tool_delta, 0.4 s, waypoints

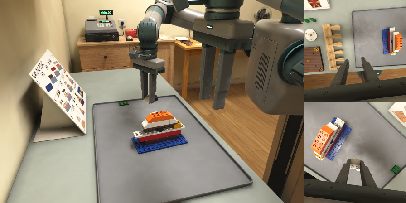R -15 370 823, 0 100 0, -71 0 70, 31. L 131 202 450, 0 100 0, -33 0 94, 43. Camera 1295, 0 42 91, 100 0 0

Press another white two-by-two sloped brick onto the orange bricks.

R555417471500500537470 L500500500500500500500
